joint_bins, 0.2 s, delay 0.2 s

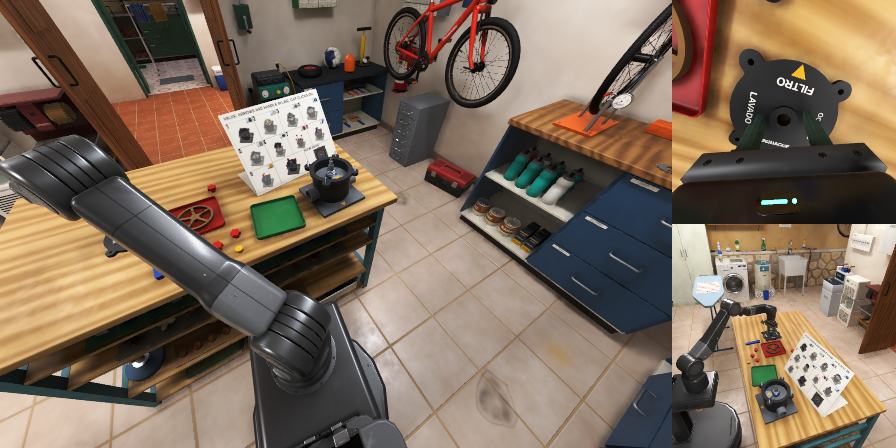R joints -44 61 42 0 77 8, 602 438 22, 0 0 -100, -59 81 0, 54. Torso joints 386. Base. Camera -94 -26 586, 62 -24 -74, -36 -93 0

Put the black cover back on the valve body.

128 128 127 128 129 128 4 128 128 128 128
